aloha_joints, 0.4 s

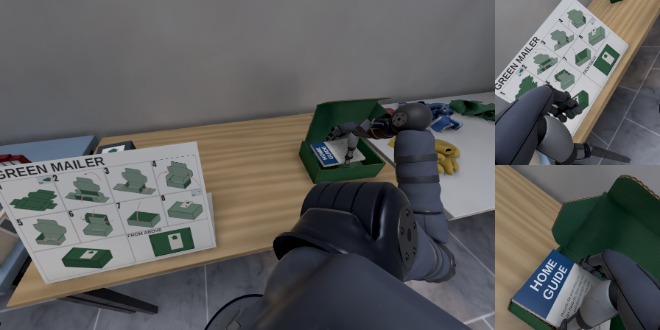R joints -40 31 90 119 70 -92 -3, 178 -618 899, 12 5 -99, 84 -55 7, 96, tips 15 -12 123, 21 105 125, 4 105 125, -12 103 121, -28 99 105. L joints 40 70 -23 130 101 -74 -14, 388 212 955, 3 -6 -100, -40 91 -7, 45, tips 15 -17 124, 21 -77 126, 4 -77 125, -13 -78 122, -27 -80 109. Torso joints 594. Base. Head -49 46. Camera 103 -61 1307, 46 -52 -72, -75 -66 0
[0.700, 1.227, -0.396, 2.277, 1.760, -1.296, -0.249, 0.47, 0.015, -0.017, 0.124, 0.021, -0.077, 0.126, 0.004, -0.077, 0.125, -0.013, -0.078, 0.122, -0.027, -0.080, 0.109, -0.690, 0.540, 1.572, 2.079, 1.215, -1.602, -0.051, 1.00, 0.015, -0.012, 0.123, 0.021, 0.105, 0.125, 0.004, 0.105, 0.125, -0.012, 0.103, 0.121, -0.028, 0.099, 0.105, 0.594, 0.000, 0.000, 0.000, -0.849, 0.801]

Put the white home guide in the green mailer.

[0.697, 1.230, -0.394, 2.277, 1.762, -1.294, -0.252, 0.47, 0.015, -0.017, 0.124, 0.021, -0.077, 0.126, 0.004, -0.077, 0.125, -0.013, -0.078, 0.122, -0.027, -0.080, 0.109, -0.690, 0.587, 1.582, 1.941, 1.129, -1.556, -0.042, 0.90, 0.015, 0.006, 0.127, 0.021, 0.095, 0.127, 0.004, 0.102, 0.126, -0.012, 0.098, 0.122, -0.027, 0.099, 0.105, 0.594, 0.000, 0.000, 0.000, -0.848, 0.801]
